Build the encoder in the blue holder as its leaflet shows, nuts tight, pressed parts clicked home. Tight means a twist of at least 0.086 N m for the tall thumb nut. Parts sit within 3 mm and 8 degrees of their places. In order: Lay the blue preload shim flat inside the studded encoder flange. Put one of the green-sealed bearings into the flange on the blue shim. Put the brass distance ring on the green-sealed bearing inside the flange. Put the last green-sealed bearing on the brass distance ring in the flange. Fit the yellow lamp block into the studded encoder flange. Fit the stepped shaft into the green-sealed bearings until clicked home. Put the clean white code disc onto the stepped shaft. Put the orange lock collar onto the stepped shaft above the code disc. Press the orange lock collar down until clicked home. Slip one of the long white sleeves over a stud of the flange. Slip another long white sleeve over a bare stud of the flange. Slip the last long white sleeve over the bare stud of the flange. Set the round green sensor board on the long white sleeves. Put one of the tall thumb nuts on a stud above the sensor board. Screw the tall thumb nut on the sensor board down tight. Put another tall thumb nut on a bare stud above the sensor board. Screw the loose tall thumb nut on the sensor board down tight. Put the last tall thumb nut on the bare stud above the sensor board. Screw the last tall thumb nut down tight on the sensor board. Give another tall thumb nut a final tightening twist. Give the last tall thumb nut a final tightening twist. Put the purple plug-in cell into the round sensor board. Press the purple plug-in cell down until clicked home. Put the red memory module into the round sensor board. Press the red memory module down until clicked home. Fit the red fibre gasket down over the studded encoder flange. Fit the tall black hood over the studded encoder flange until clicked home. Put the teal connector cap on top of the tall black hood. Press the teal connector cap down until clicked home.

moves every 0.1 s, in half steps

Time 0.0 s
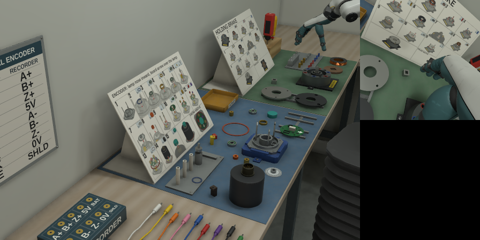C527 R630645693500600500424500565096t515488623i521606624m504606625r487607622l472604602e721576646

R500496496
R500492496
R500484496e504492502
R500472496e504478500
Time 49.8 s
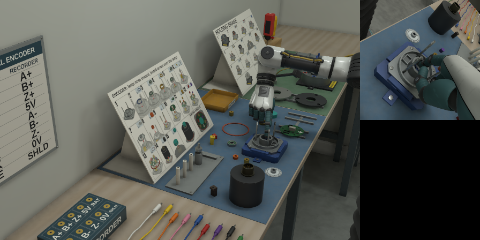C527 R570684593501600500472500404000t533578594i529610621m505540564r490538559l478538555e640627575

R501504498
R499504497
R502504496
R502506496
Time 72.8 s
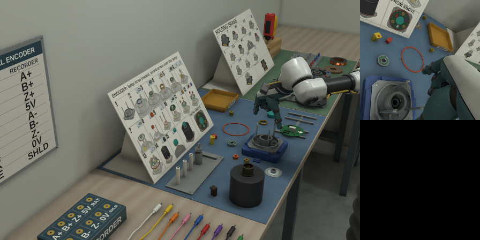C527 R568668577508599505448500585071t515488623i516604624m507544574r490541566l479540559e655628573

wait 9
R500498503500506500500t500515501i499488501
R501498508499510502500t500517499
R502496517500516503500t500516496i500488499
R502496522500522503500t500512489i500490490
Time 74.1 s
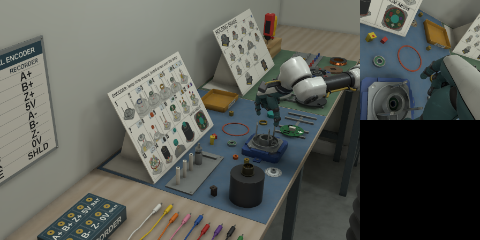C527 R569668578508600505452500588050t515503623i515592626m507544575r490541566l479540559e655625576

R503496531499528502500t501511485i501488483
R503496538497534503500t500505491i501489485
R505496545499536504500t500505493i500497493
R508498550499540504500t499500499i499501500
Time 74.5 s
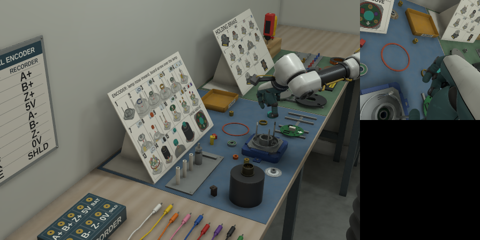C527 R570668587506600502475500597031t516515609i516577609m507544575r490541566l479540559e652616582

R509504559500542503500t500507498i500496500m500500498r500500499l500500499
R510510562500540503500t500501498i500498498m499500500r499500500l500499500
R511518560499538504500t501508499i501492498m500500499r500500499l500500499
R511524560502534504500t502517494i503484492m500500497r500500497l500500498
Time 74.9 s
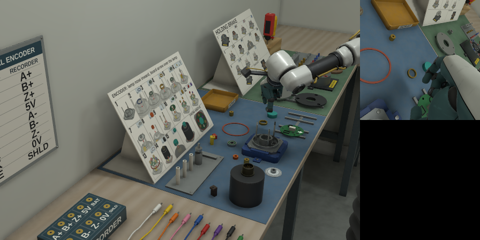C527 R572671600503600500504500600025t516519607i516575608m506544574r490540565l479539559e649607587

R509532559502528504500t500498500i500502500m500500501r500500501l500500501
R509538556500524503500
R510540554502520501500m500500502r500500502
R510540552502516501500
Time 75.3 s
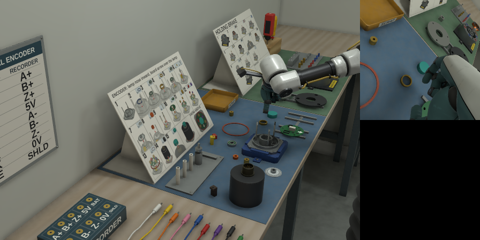C527 R574679612501600499522500597026t516519607i516576608m506543574r490540566l479539560e648618582

R509534546502514501500
R507530542502510501500
R505526535502508501500
R503522528
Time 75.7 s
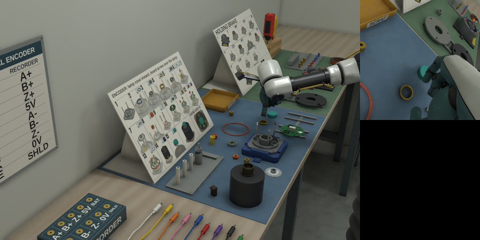C527 R575686622501600499530500595028t516517607i516576608m506543574r490540566l479539560e646623578

R503520518502502501500
R504522511502502501500
R501518506
R499512502
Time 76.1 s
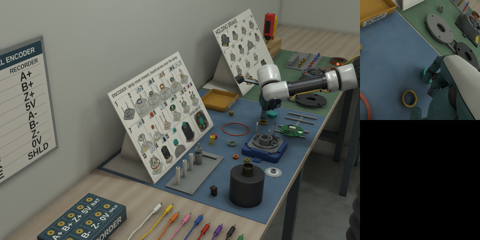C527 R576691625500600500532500595028t516517607i516576608m506543574r490540566l479539560e644627575

hold
R500500497
hold
hold
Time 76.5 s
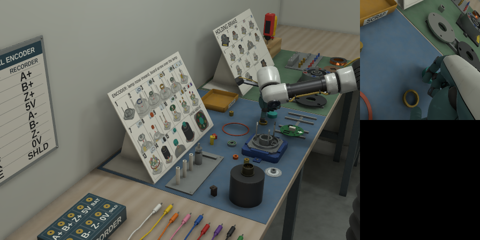C527 R576692625500600500532500595028t516517607i516576608m506543574r490540566l479539560e644628574

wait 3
R503494497
R504494498
hold
hold
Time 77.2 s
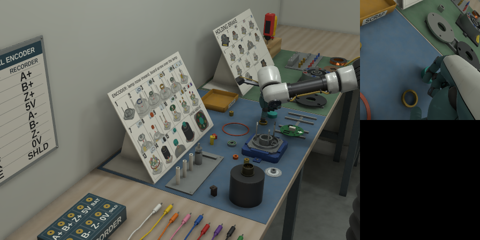C527 R576692625500600500532500595028t516517607i516576608m506543574r490540566l479539560e645628575

hold
R500510497
R498526496
R499534494
R498530496
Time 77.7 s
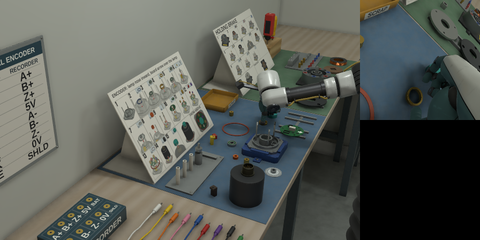C527 R576696625500600500532500595028t516517607i516576608m506543574r490540566l479539560e643631571

R500522497
R500514497
hold
hold
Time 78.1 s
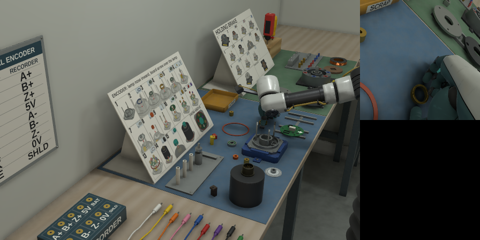C527 R576700625500600500532500595028t516518607i516576607m506543574r490540566l479539560e642634569

hold
R501498498t501506500i500495501
R501496498
hold
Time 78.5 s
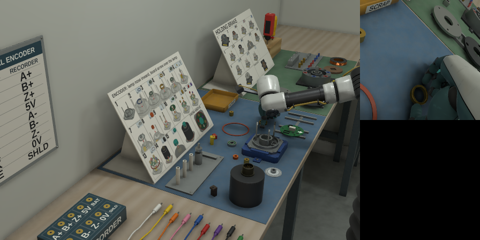C527 R576700625500600500532500595021t517522607i516573608m506543574r490540566l479539560e642634569

R500496497i501495500
Ri501494500
R500496497t500497500
Rt499495500i500495500
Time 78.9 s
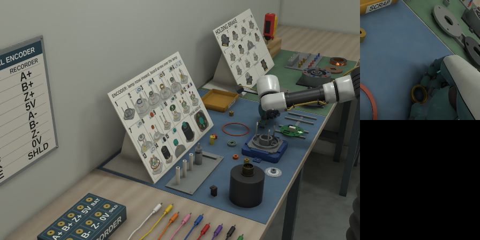C527 R576700625500600500532500595019t517522607i517567608m506543574r490540566l479539560e642634569

Rt500501499i500498499l500500499
Rt500506499i500497498m500500497r500500497l500500497
R501494498l501500497
R500484497i501496499m500500497r500500497
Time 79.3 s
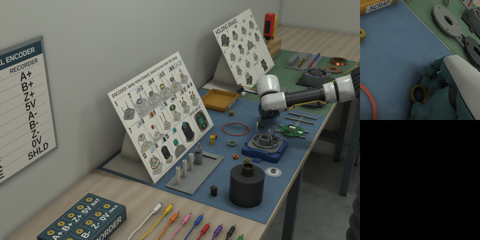C527 R576699625500600500532500595016t516524607i517566607m506544571r490540564l479539557e642633570

R500472497m500500497r500500497l501501498
R499460492500496497500m500500497r500500497l500500498
R498454483500492497500t501503498i501495498m500500497r500500497l500500498
R497454469498484496500m500500497r500500497l500500498
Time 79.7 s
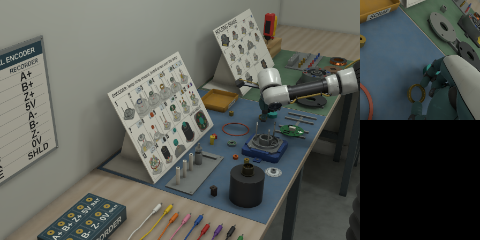C527 R576692623501600500528500596015t517525607i518566608m506544568r490540560l479539555e645629574

R494454457498478496500
R491452441498470493500i500496499m500500497r500501498l500501498
R487448430499464492500
R487444420499460489500
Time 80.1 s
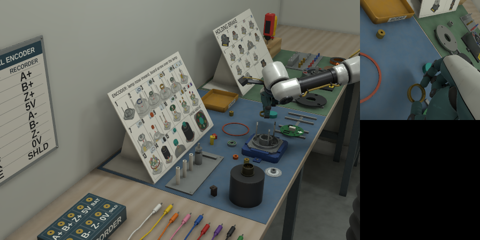C527 R574682610506600500505499600015t518525607i517566608m506544565r490541558l479540553e650621579

R486442412499456489500t499502499i501495498m500501499r499501499l500501499
R486448409499454489500
R485456411500454487500
R485470413502456488500
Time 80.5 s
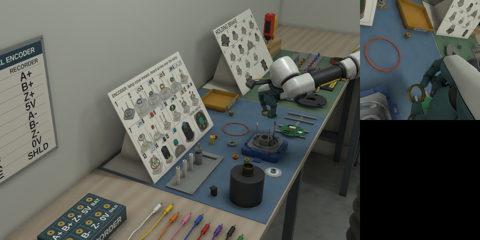C527 R572672593514599504473500596015t517525607i517566608m506545564r490542557l478541552e652617582

R484484418502460491500
R488496429503466493500
R489502443502472494500
R491514460501480496500
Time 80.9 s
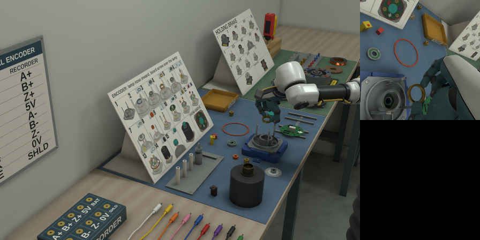C527 R570672579517598509451500587015t517525607i517566608m506545564r490542557l478541552e653636567

R493524474503486497500
R498538486
R499542492
R501540496
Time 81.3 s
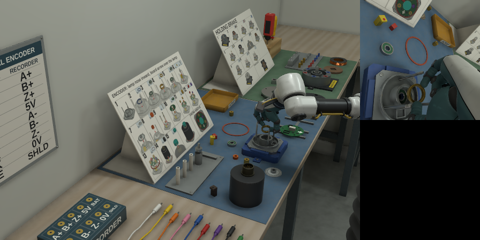C527 R570680577518598511448500585015t517525607i517566608m506545564r490542557l478541552e654644556

R500530497
hold
R498502499
R498498499
hold
